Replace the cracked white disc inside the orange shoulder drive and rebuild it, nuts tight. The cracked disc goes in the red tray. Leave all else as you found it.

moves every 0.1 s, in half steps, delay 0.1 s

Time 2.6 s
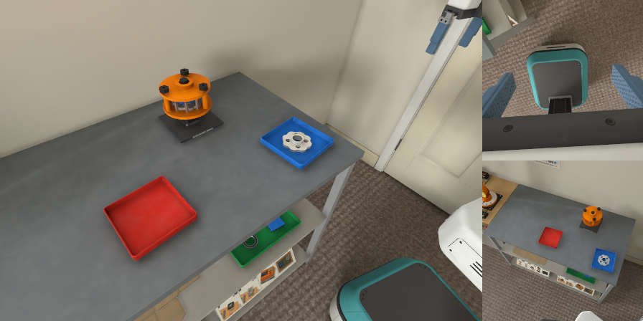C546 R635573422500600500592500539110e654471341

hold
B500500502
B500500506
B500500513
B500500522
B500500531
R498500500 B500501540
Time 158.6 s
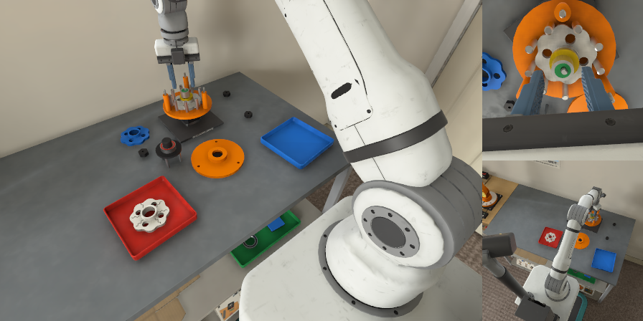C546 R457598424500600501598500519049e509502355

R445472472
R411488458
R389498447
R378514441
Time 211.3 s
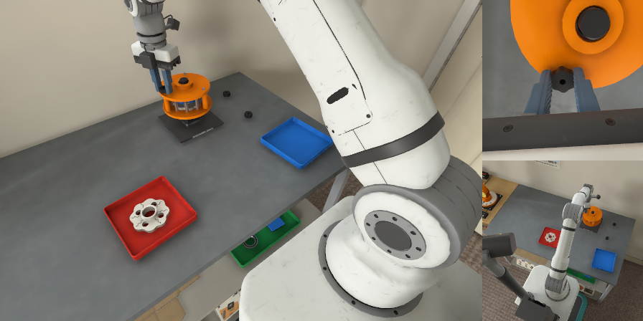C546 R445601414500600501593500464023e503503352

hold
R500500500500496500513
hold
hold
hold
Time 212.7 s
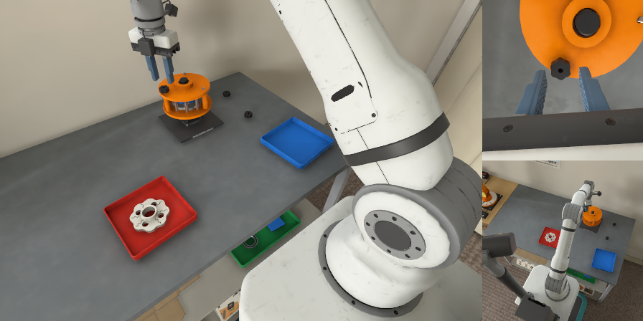C546 R448591415500600501596500471036e507498350

R614496531498434500500
R629498536500416500500
R635502537500404500500
R635510537500398500500
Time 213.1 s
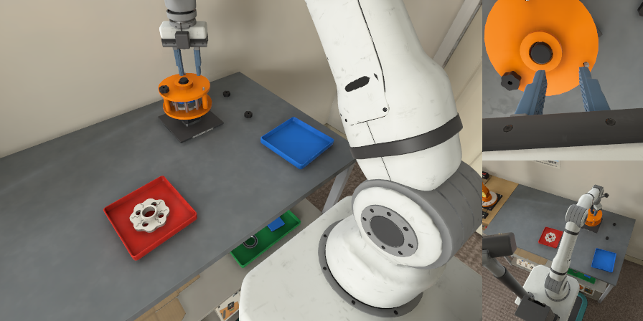C546 R471591422499600501598501519036e520492351

R630532534500394498500
R620556532500392498500
R598586527500394498500
R577608523500400500500
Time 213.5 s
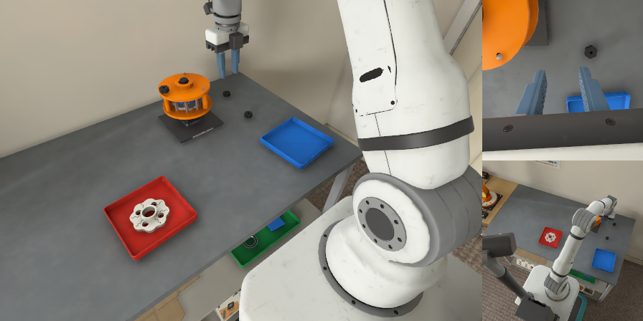C546 R494596428499600500568500573036e528492354

R550620515500412500500
R531616507502428498500
R514594503502448498500
R504566501502466500500
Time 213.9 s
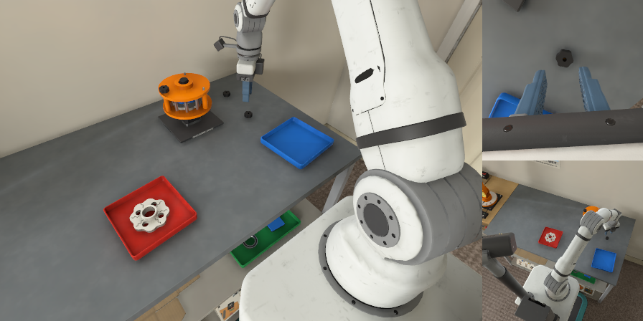C546 R506621431500600500509500600036e530502366

R500532500500484500500
hold
hold
hold
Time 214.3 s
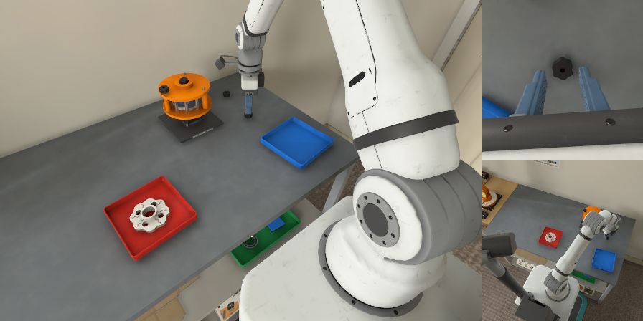C546 R506628432500600500498500600036e529505368

R502512500
R502524500
R502530500
R500524500
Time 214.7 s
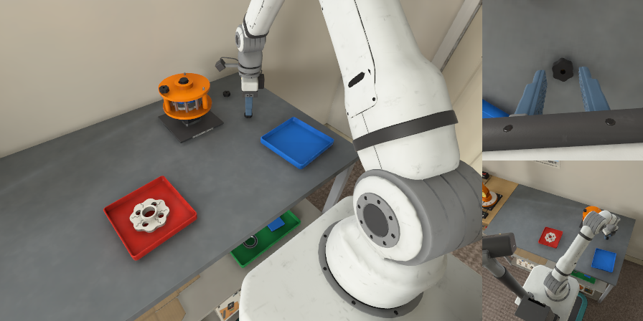C546 R506631432500600500498500600036e529507370

R500518498
R500514500
R500508500
hold
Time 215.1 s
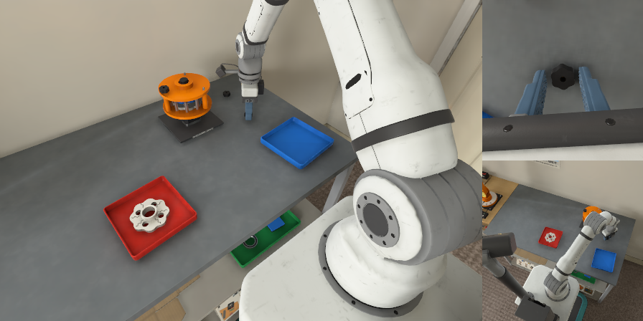C546 R506634431500600500498500600036e528508371

hold
R500500500502500500479
hold
R500500500500500500500
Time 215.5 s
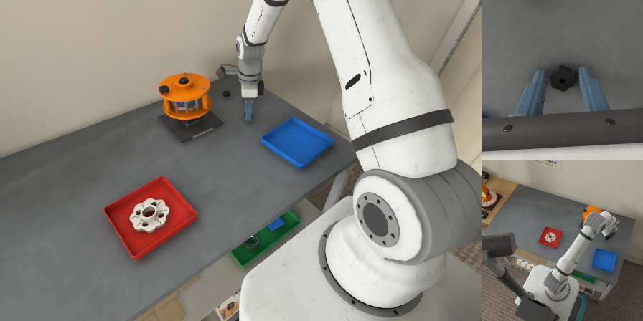C546 R506635432500600501498499600030e528508371

hold
hold
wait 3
R500476498
R500450498
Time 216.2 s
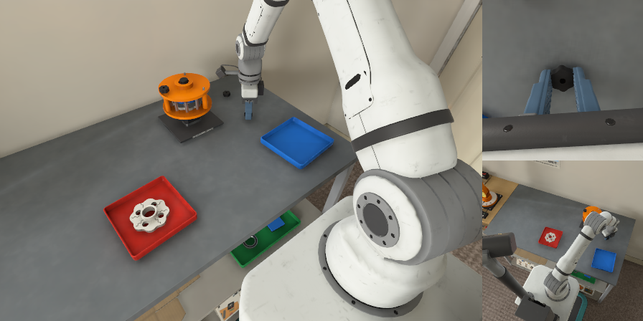C546 R506635432500600500498500600023e528508370

R500414500
R500392500500494500500
R494374499500462500500
R487372493500426500500
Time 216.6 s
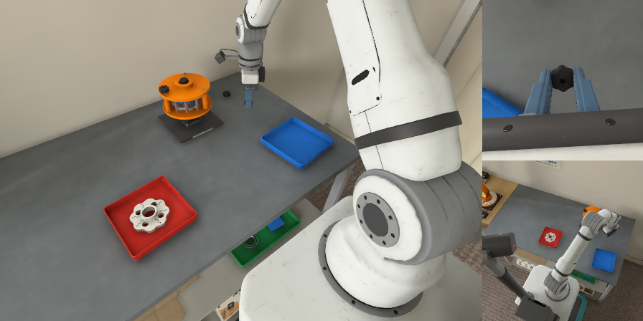C546 R506620432500600501497499600023e530500365

R472388488500400500500
R457406482498390500500
R441428477498386500500
R430446473500386500500
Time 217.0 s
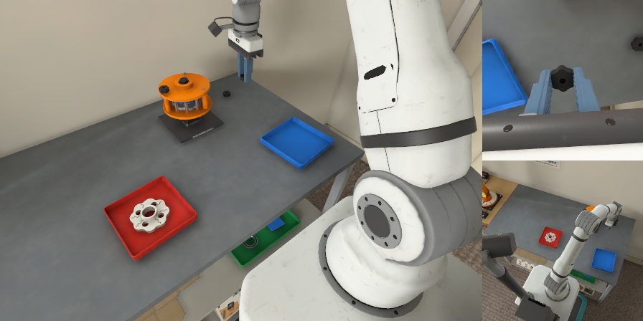C546 R500595429500600500433500574023e530490353

R421464469500386500500
R413478465500386500500
R411490465500398500500
R417500468500414502500
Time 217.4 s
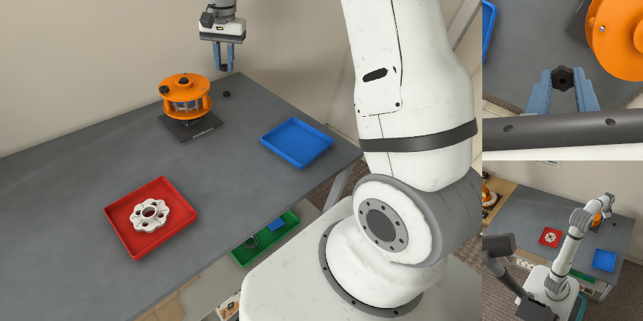C546 R484588422500600500400500504023e524489349

R440516475500442502500
R465532484500468500500
R487544493500486500500
R496546499
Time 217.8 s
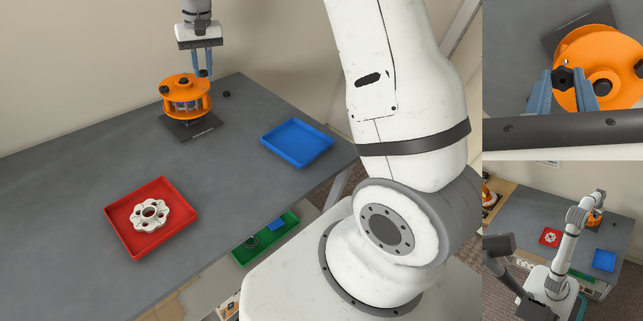C546 R473592418500600500405500469023e519491349

R500532500
hold
hold
hold
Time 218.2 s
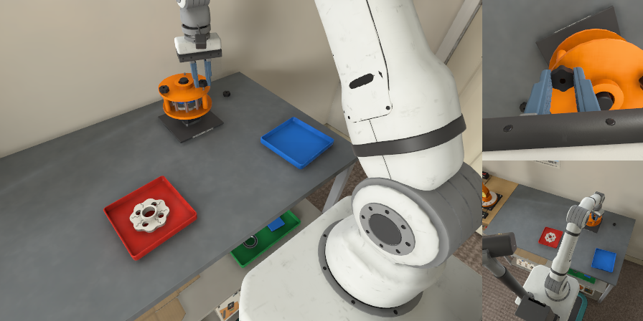C546 R473598417500600500405500468023e518493350

hold
R502502502
R501506504
R501508504
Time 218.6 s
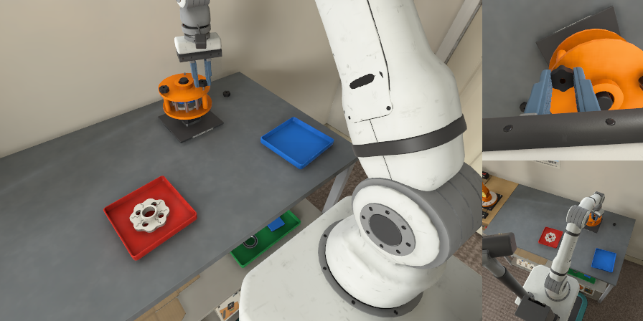C546 R473598418500600500405500468023e518493351

R502510502500502500500
R502508500500506500500
R500508500500514500500
R500508500500526500500
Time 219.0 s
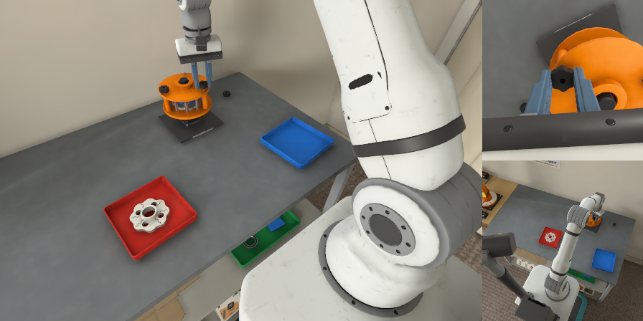C546 R473599418500600500405500470023e517494351

R500506500500542500500
R500504502500574500500
R500504502500604500500
R500504502500622500500
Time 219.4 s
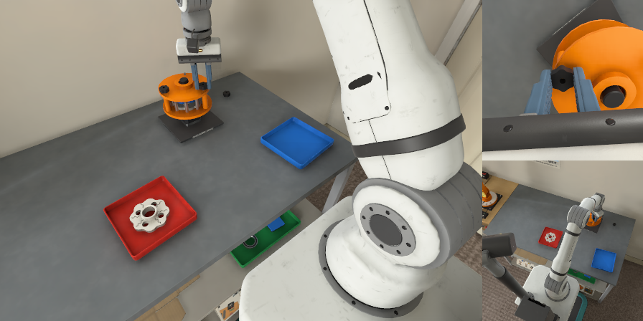C546 R473600418500600500400500508023e517494352

R500504502500626500500
R500504502500626500500
R500504502500624500500
R500504502500624500500
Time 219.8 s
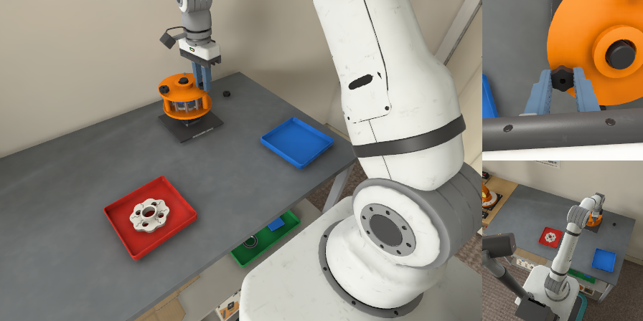C546 R473600418500600500441500581023e517494351

R500504502500626500500
R500504502500626500500
R500504502500626500500
R500504502500626500500
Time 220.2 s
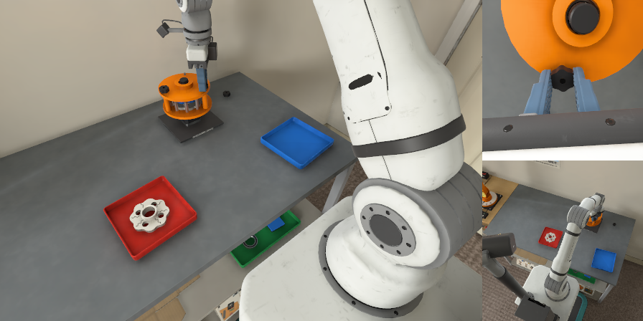C546 R473600418500600500522500598023e517494351

R499502504500626500500
R499502504500624500500
R499502504500624500500
R499502504500626500500
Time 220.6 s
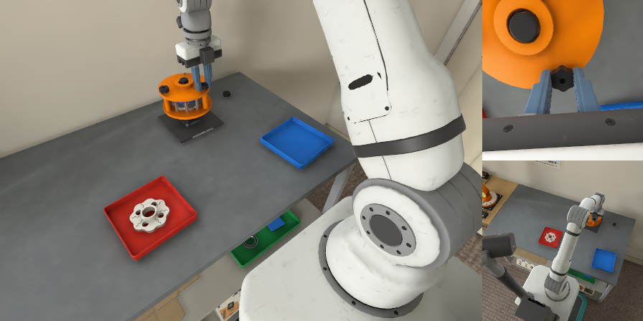C546 R473600418500600500588500547023e517494351

R499502504500626500500
R499502504500626500500
R499502504500626500500
R502502502500626500500
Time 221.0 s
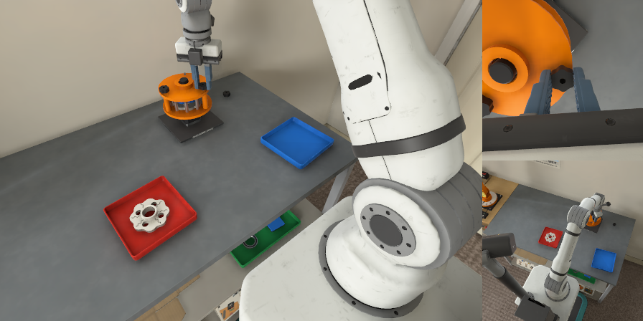C546 R473600418500600500593500464023e517494352

R502502502500626500500
R502502502500626500500
R502502502500626500500
R502502502500624500500
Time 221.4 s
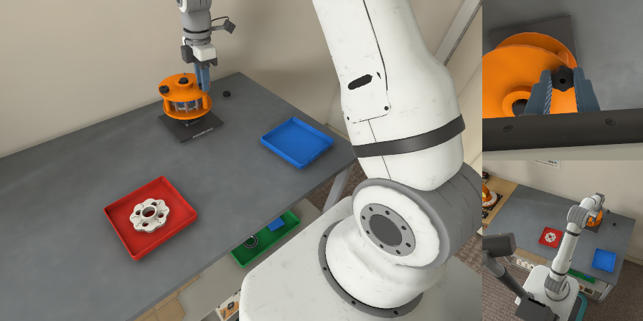C546 R473600418500600500543500410023e517494352

R502502502500624500500
R502502502500626500500
R502502502500618500500
R502502502500578500500
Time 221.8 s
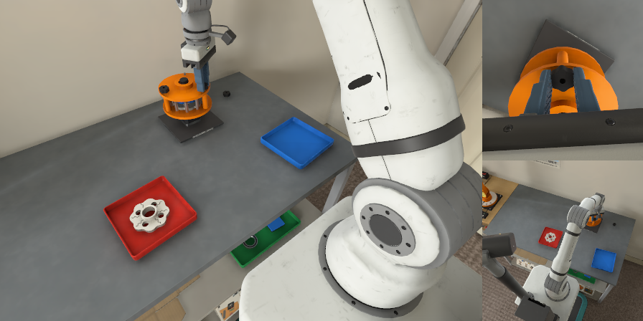C546 R473600418500600500451500413023e517494352

R502502502500534500500
hold
hold
R500500500
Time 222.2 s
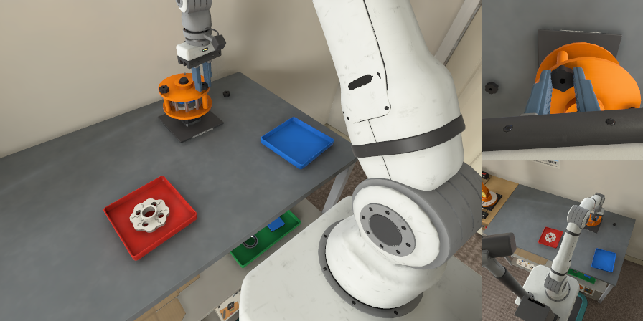C546 R473600418500600500431500427023e517494352

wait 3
R500500502500492500510
R502502502500478500509
R502502502500440500500
R500502500500402500500
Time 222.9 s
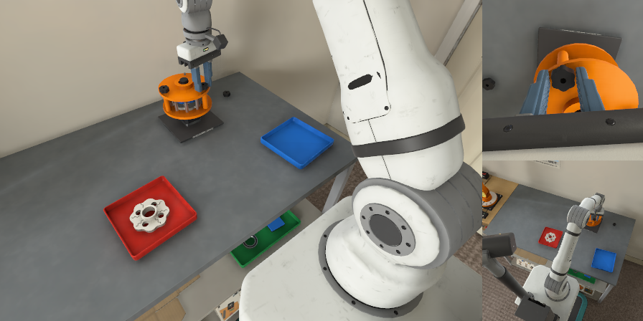C546 R473601418500600500446500416032e517494352

R500498500500380500500
R500498500500376500500
R500500500500376500500
R500500500500376500500
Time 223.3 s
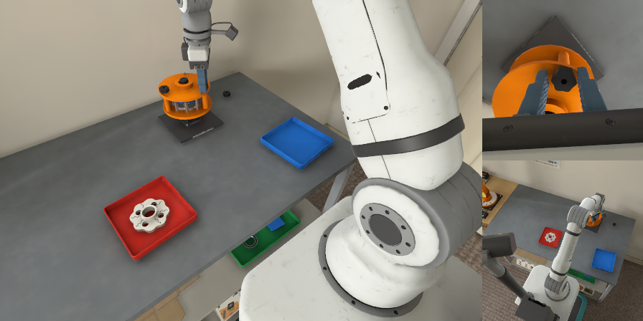C546 R473601418500600500515500401032e517494352

R500500500500374500500
R500498500500374500500
R500500500500376500500
R500500500500376500500
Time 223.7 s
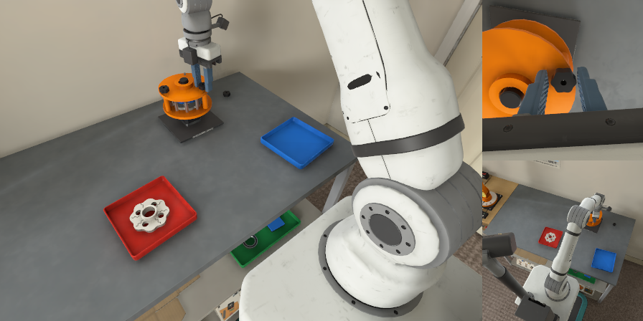C546 R473601418500600500590500457032e517494352

R500500500500376500500
R500498500500376500500
R500498498500376500500
R500500498500374500500
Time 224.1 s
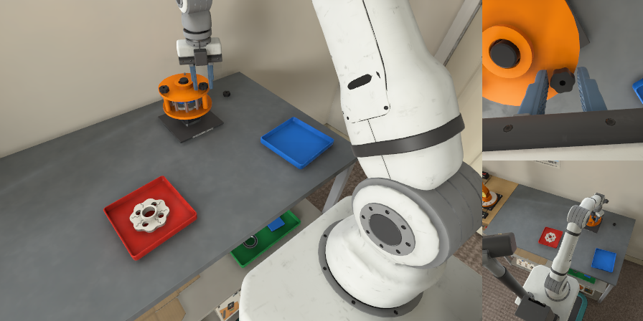C546 R473601418500600500592500540032e517494352

R500500500500374500500
R500500500500376500500
R500500500500376500500
R500500500500376500500
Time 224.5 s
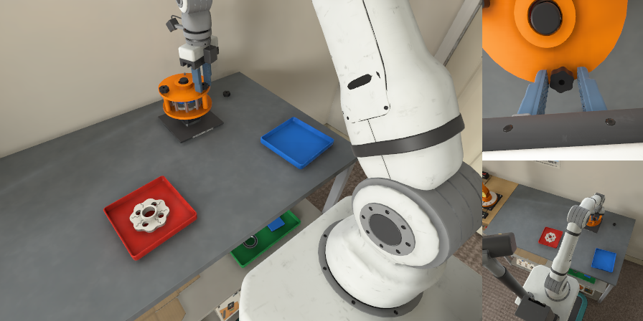C546 R473601418500600500539500592032e517494352

R500500500500374500500
R500498500500374500500
R500498500500376500500
R500500500502376500500
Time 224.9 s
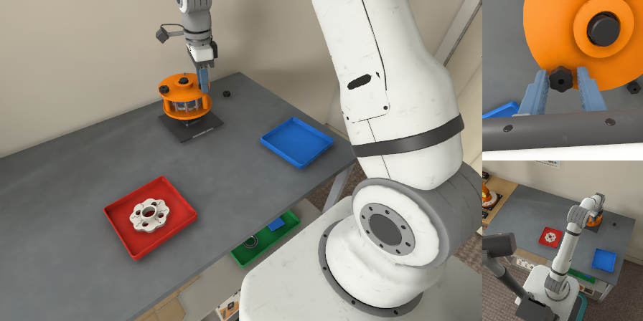C546 R473601418500600500455500590032e517494352

R500500498502376500500
R500500498500384500468
R500498500500430500500
R500500500500488500500
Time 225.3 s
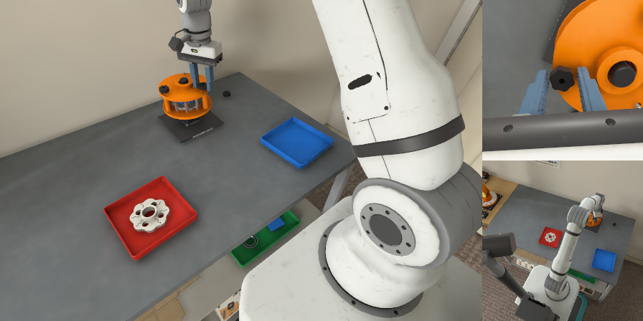C546 R473601418500600500404500527032e517494352

R500500500500554500500
R498500500500598500500
R498500502500620500500
R498500502500626500500
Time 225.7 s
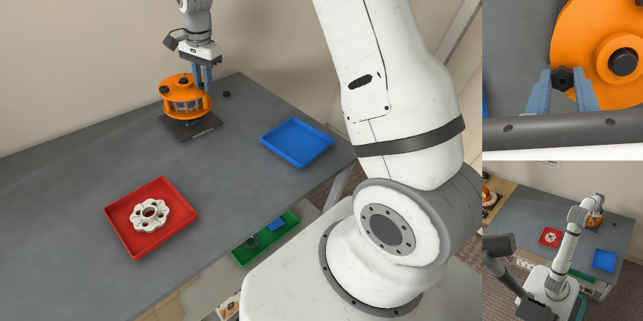C546 R473601418500600500431500572023e517494352

R498500502500628500500
R498500502500628500500
R498500502500626500500
R498500502500626500500
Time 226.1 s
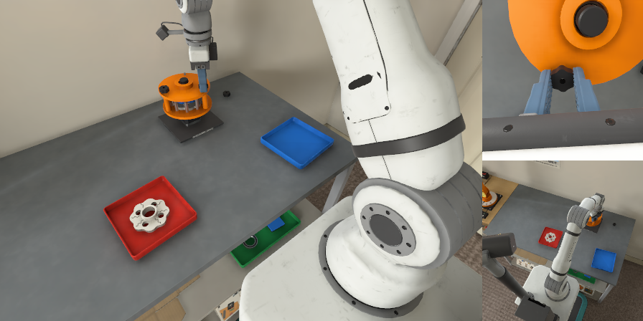C546 R473601418500600500510500599023e517494352

R498500502500626500500
R498500502500626500500
R497500503500626500500
R497500503500626502500
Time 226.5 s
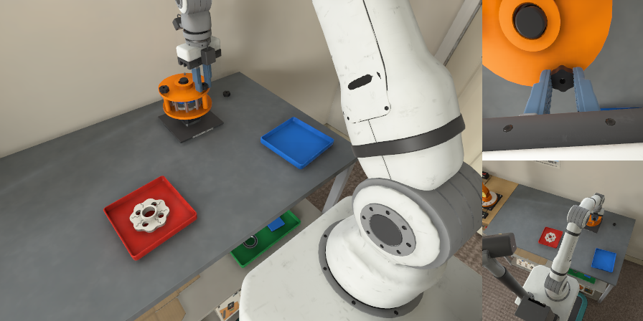C546 R473601418500600500582500557023e517494352

R499500504500628502500
R499500504500628500500
R499500504500626500500
R499500504502626500500
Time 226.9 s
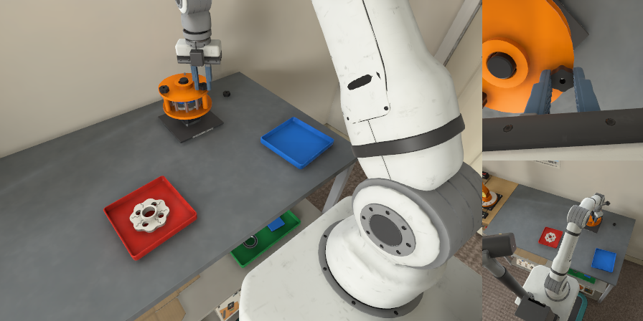C546 R473601418500600500597500475023e517494352

R499500504502626500500
R499500504500628500500
R499500504500626500500
R500500502500626500500
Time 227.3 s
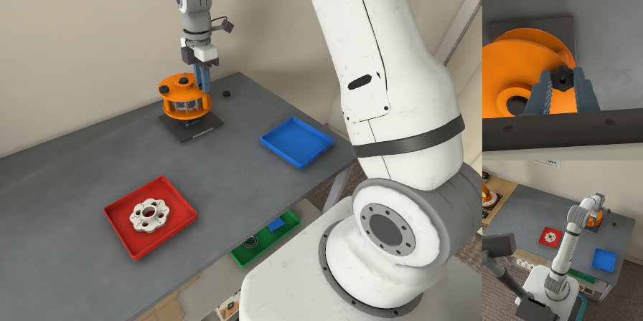C546 R473601418500600500553500415023e517494352

R500500502500626500500
R502500502500628500500
R500500502500626500500
R500500502500616500510
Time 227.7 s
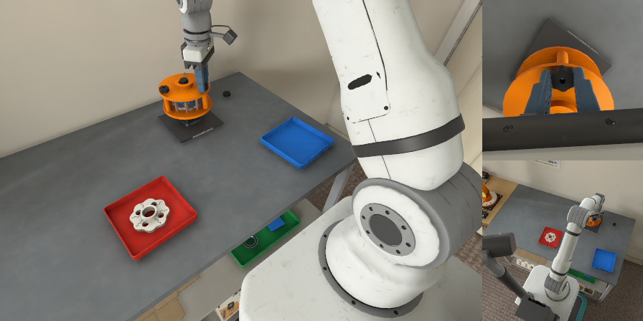C546 R473601418499600500459500409023e517494352

R500500502500570500509
R500500502500512500500
R500500500500446500500
R502500498500402500500
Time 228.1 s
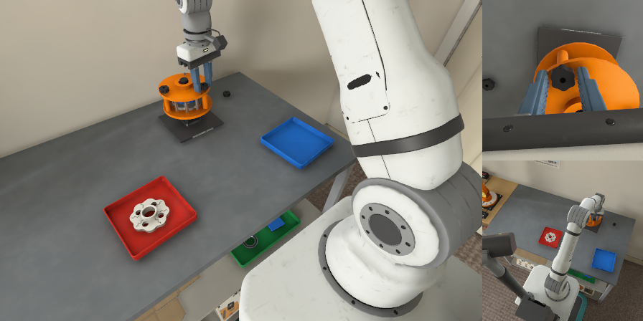C546 R472601418499600500438500421032e517494352

R500500498500380500500
R500500500500376500500
R500498500500374500500
R500498500500374500500
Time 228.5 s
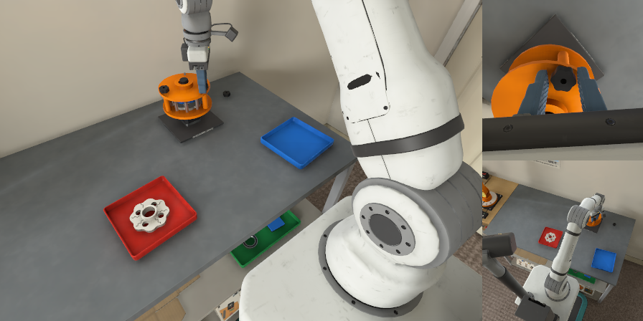C546 R472601418500600500525500403032e517494352

R500498500500376500500
R500500500500376500500
R500500500500376500500
R500500500500374500500
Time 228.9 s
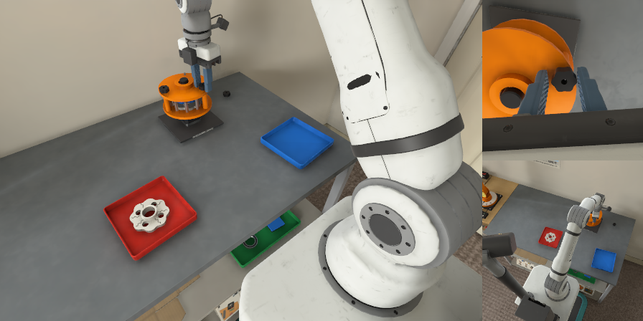C546 R472601418500600500585500447032e517494352

R500500500500374500500
R500500500500376500500
R502500498500376500500
R500500498500376500500
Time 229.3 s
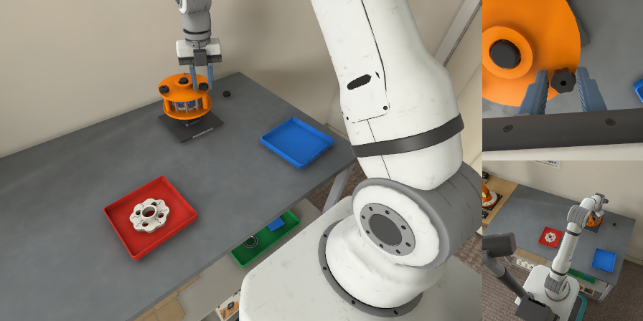C546 R472601418500600500596500530032e517494352

R500498500500376500500
R500498500500376500500
R500500500500374500500
R500500500500374500500
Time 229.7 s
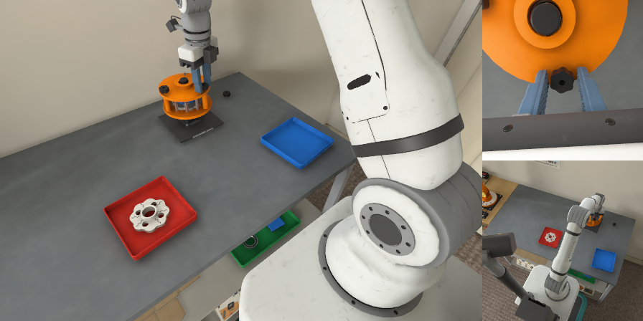C546 R473601418500600500540500592032e517494352

R500500500500376500500
R500500500500376500500
R502500500500376500500
R500498500500374500500
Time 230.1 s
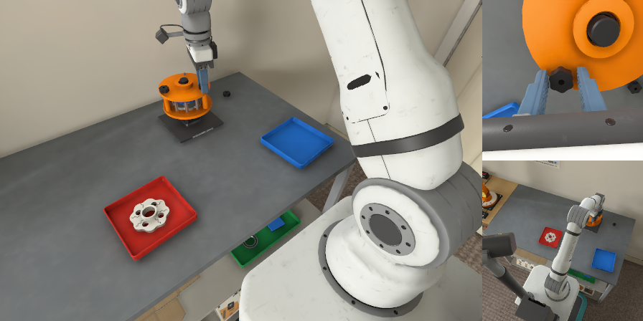C546 R473601418500600500447500585032e517494352

R500498500500376500500
R500498498500384502500
R500500500500424502500
R500500500500466500500
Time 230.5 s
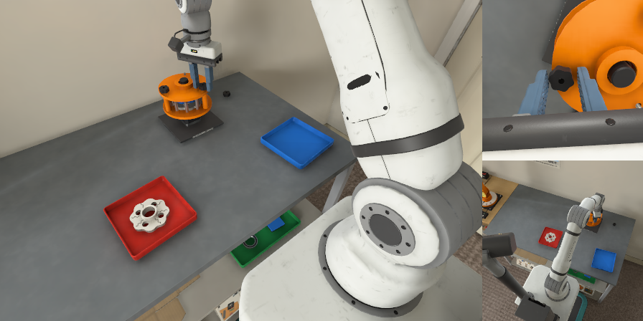C546 R473601418500600500405500530032e517494352

R500500500
hold
hold
hold
R500500500500508500468
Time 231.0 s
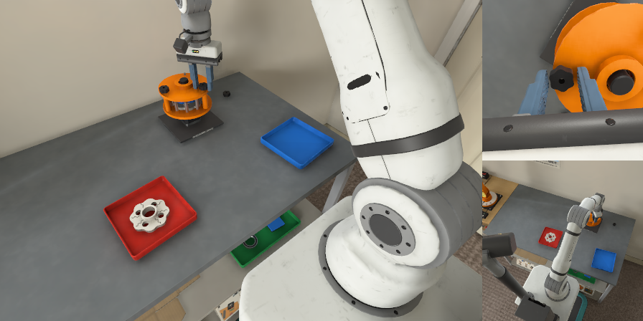C546 R473601418500600500403500523032e517494352

R500500500500522500500
R500500500500560500500
R498500502500598500500
R498500502502620500500
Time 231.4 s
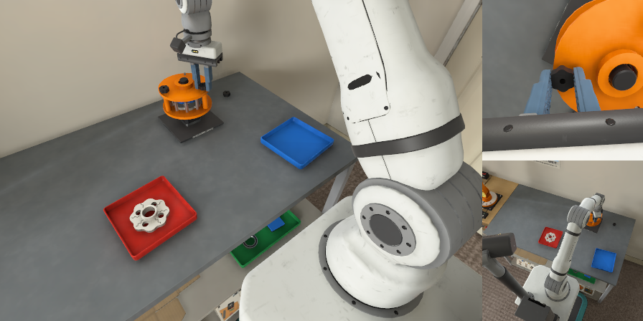C546 R473601418500600500412500548024e517494352

R498500502500626500500
R498500502500626500500
R498500502500626500500
R498500502500626500500
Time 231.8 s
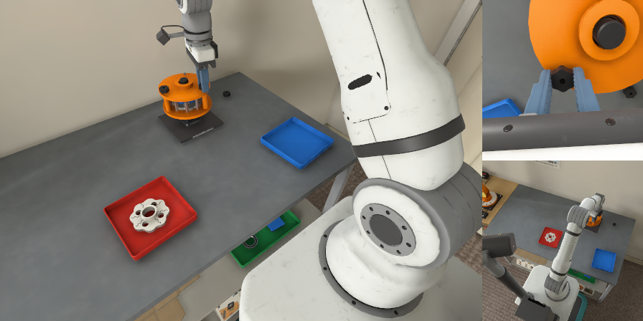C546 R473601418500600500479500598023e517494352

R498500502500626500500
R498500502500626500500
R498500502500626500500
R497500503500626500500
